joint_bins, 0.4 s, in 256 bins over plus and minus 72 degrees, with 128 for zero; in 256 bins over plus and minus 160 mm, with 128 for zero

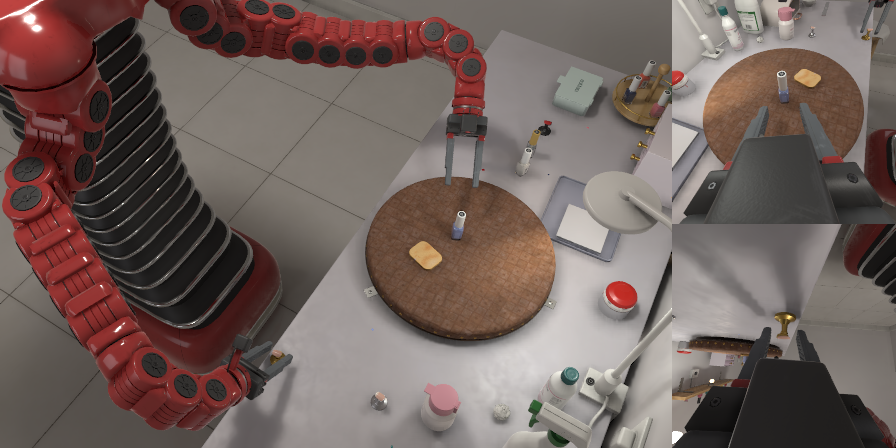R joints 75 29 -27 -3 44 -31 66, 584 -250 -13, 3 77 -64, -100 4 0, 37. L joints 50 25 -12 6 52 -33 -82, 727 247 84, 36 -76 -54, -91 -42 0, 46. Torso joints 532. Camera 941 -618 1129, -30 49 -82, 85 52 0

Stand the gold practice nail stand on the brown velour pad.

128 128 128 128 128 128 128 29 128 128 128 128 128 128 128 146 128
